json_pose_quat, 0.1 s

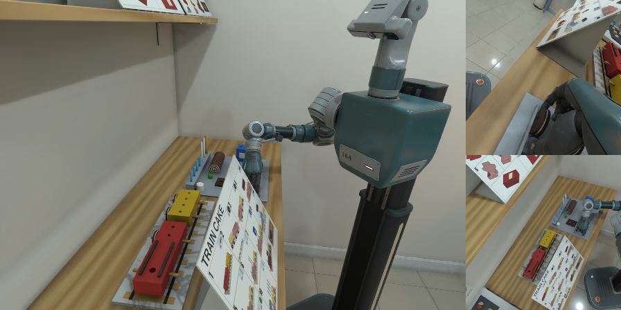R 201 -323 36, -9 6 -99, 55 83 0, 32, tips 15 14 124, 15 78 125, 6 44 74, -10 40 66, -21 39 59. Base. Camera 707 475 615, -40 -81 -43, -90 43 3
{"arm": {"position": [0.201, -0.323, 0.036], "rotation": [0.053, -0.288, -0.956, -0.018], "gripper": 0.032, "thumb": [0.015, 0.014, 0.124], "index": [0.015, 0.078, 0.125], "middle": [0.006, 0.044, 0.074], "ring": [-0.010, 0.040, 0.066], "little": [-0.021, 0.039, 0.059]}, "base": [0.000, 0.000, 0.000]}

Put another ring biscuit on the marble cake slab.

{"arm": {"position": [0.201, -0.323, 0.037], "rotation": [0.052, -0.288, -0.956, -0.018], "gripper": 0.029, "thumb": [0.015, 0.017, 0.124], "index": [0.015, 0.075, 0.125], "middle": [0.006, 0.044, 0.075], "ring": [-0.010, 0.040, 0.065]}}
